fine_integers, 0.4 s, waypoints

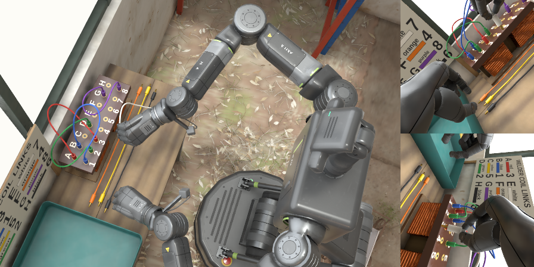R 581 26 209, 71 -6 -70, 17 98 10, 0, tips 15 38 124, 16 56 125, 6 44 66, -10 42 59, -21 40 54. L 504 202 154, 34 -3 -94, -89 31 -33, 8, tips 15 -30 125, 15 -63 126, 6 -43 75, -10 -40 66, -21 -39 60. Base. Camera 341 439 1509, 1 -35 -94, -94 -32 10
58109,2561,20914,2531,23389,264,0,1493,3766,12397,1625,5612,12544,644,4392,6613,-980,4215,5926,-2121,4045,5368,50414,20179,15381,-16784,23164,-3318,791,1486,-3021,12463,1534,-6278,12551,628,-4347,7453,-977,-3998,6632,-2148,-3903,5984,0,0,0

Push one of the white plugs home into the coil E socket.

64780,-1960,20598,510,22333,-168,0,1531,4263,12253,1693,5105,12356,642,4393,6626,-1004,4208,5868,-2089,4060,5340,52162,13613,13031,-15565,26958,-2697,792,1480,-3031,12461,1521,-6299,12555,687,-4349,7416,-1057,-4002,6586,-2100,-3912,5923,5,-5,-3
